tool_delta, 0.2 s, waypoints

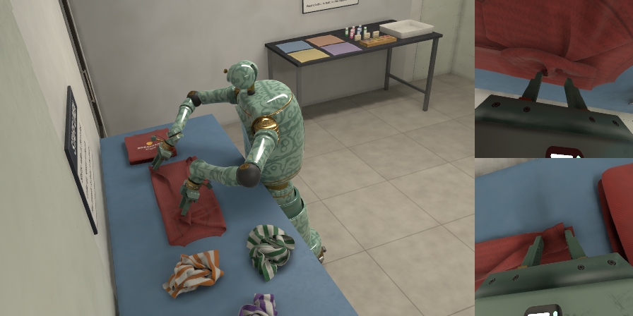R -554 1146 1900, -64 75 -20, -32 -1 95, 44. L -349 1124 1470, -48 86 -16, 31 0 -95, 44. Base. Camera 1986, -5 51 86, 100 9 0

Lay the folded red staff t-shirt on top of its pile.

R509501465500485500500 L486499487500509499500 B500500500
